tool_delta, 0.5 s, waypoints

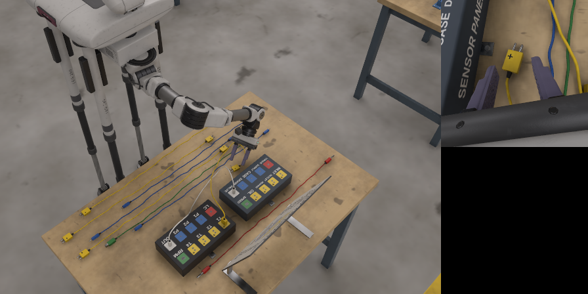R 96 1613 1258, -33 73 -60, -88 0 48, 46. Base. Camera 1649, 1 77 64, 100 -1 0

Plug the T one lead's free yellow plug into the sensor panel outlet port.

R498496528494501506500 B500500500
